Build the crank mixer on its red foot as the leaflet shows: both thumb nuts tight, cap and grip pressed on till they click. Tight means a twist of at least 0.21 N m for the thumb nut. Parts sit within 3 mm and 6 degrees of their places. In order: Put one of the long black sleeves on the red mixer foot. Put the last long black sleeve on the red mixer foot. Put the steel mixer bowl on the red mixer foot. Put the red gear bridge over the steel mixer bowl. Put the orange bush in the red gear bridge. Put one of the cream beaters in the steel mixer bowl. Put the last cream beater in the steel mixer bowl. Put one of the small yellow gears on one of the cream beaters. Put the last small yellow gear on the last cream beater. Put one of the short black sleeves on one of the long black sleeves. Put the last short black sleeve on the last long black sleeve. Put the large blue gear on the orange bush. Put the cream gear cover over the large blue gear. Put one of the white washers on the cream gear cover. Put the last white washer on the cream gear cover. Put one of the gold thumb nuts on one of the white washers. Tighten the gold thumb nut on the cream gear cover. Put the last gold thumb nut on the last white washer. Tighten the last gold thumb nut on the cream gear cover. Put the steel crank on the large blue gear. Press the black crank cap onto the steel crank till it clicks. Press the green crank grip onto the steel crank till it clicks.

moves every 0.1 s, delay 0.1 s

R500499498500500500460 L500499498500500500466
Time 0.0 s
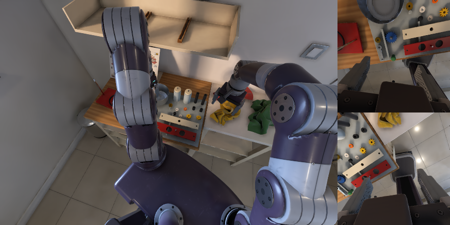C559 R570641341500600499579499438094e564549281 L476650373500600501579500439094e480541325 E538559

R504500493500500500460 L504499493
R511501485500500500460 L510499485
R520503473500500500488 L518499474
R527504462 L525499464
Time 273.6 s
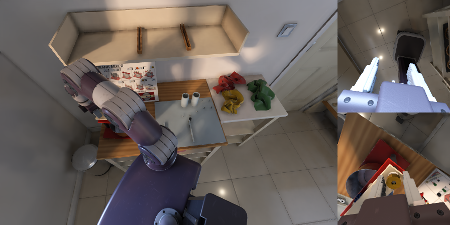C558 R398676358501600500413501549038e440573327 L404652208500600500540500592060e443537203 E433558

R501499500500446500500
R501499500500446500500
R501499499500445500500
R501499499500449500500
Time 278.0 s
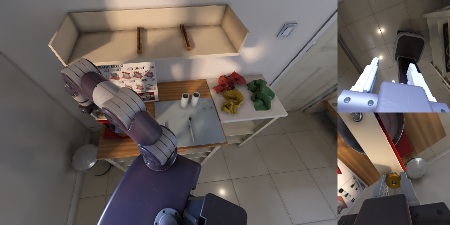C558 R398676358501600500466501406028e439573327 L404652208499600500540500592060e443537203 E433558

hold
hold
R501499499500500500500
hold
hold
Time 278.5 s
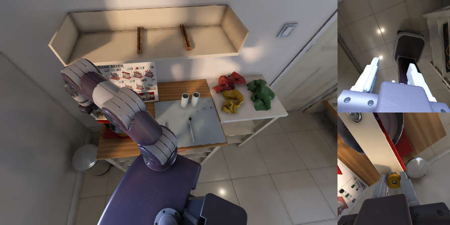C558 R398677358501600500466501406028e440573327 L404652208500600500540500592060e443537203 E433558

hold
R500499499500500500515
R500499499500499500511
R499499499
R500499500
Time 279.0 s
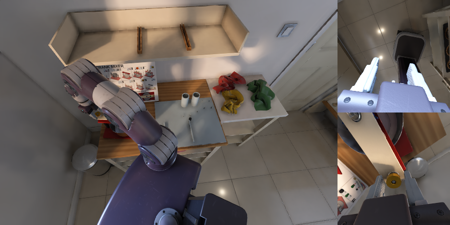C558 R398676358501600500467501406039e440573327 L404652208500600500540500592060e443537203 E433558

R501499500500497501500
R501499500500479501500
R501499499500459500500
R501499499500448500500
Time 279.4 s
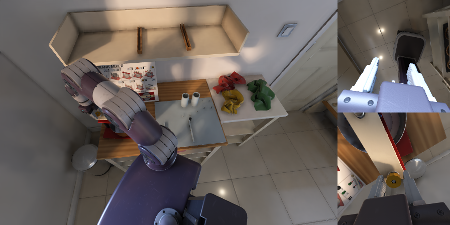C558 R398676358500600500488500401039e440573327 L404652208500600500540500592060e443537203 E433558

R501499499500446500500
R501499500500445500500
R501499500500445500500
R501499500500445500500
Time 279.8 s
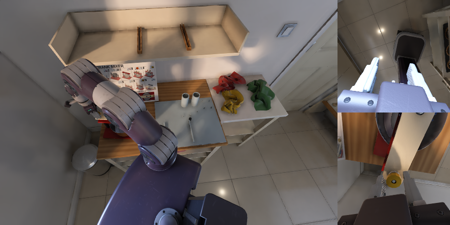C558 R398676358501600500563500422039e440573327 L404652208500600500540500592060e443537203 E433558

R501499499500445500500
R501499499500446500500
R501499499500445500500
R501499499500444499500
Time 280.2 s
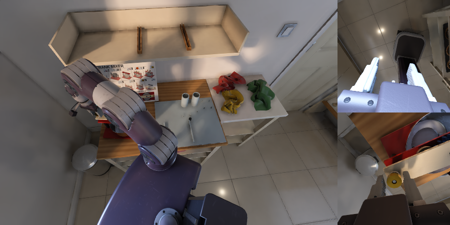C558 R398676358500600501600500493039e440572327 L404652208500600500540500592060e443537203 E433558

R501499499500445499500
R500499500500445500500
R500499500500445500500
R501499500500446500500
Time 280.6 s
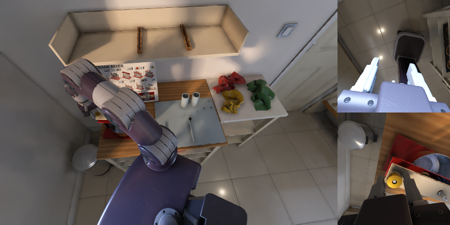C558 R398676358500600501573499568039e440573327 L404652208500600500540500592060e443537203 E433558

R501499499500446500500
R501499499500445500500
R501499499500444499500
R501499500500446499500
